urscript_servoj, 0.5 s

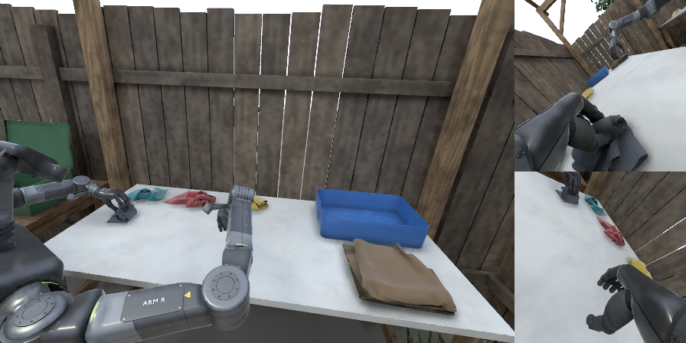R joints 108 50 -79 84 107 -71 -25, 594 -216 113, 0 0 -100, 51 86 0, 58, tips 15 10 124, 21 83 125, 4 83 125, -13 83 122, -28 86 109. L joints 79 81 -71 86 154 -57 -81, 527 365 47, 25 -46 -85, -42 74 -52, 15, tips 15 -29 125, 21 -58 127, 4 -59 127, -14 -57 124, -30 -58 112. Torso joints 142. Base. Camera 18 -696 641, 80 49 -35, 53 -84 4
servoj([1.8821, 0.8756, -1.3706, 1.4685, 1.8624, -1.2463, -0.4392]) # right
rq_move(101) # right
set_thumb([0.015, 0.010, 0.124]) # right
set_index([0.021, 0.083, 0.125]) # right
set_middle([0.004, 0.083, 0.125]) # right
set_ring([-0.013, 0.083, 0.122]) # right
set_little([-0.028, 0.086, 0.109]) # right
servoj([1.3861, 1.4088, -1.2306, 1.5024, 2.6801, -0.9937, -1.4093]) # left
rq_move(216) # left
set_thumb([0.015, -0.029, 0.125]) # left
set_index([0.021, -0.058, 0.127]) # left
set_middle([0.004, -0.059, 0.127]) # left
set_ring([-0.014, -0.057, 0.124]) # left
set_little([-0.030, -0.058, 0.112]) # left
set_torso([0.142])
set_base([0.000, 0.000, 0.0000])

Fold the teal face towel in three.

set_ring([-0.012, 0.082, 0.122]) # right
set_little([-0.027, 0.086, 0.109]) # right
servoj([1.5975, 1.3581, -1.2310, 1.5634, 2.2180, -1.1293, -0.9438]) # left
rq_move(58) # left
set_thumb([0.015, -0.002, 0.124]) # left
set_index([0.021, -0.091, 0.125]) # left
set_middle([0.004, -0.091, 0.125]) # left
set_ring([-0.012, -0.092, 0.121]) # left
set_little([-0.028, -0.093, 0.108]) # left
set_base([0.000, 0.000, -0.0001])
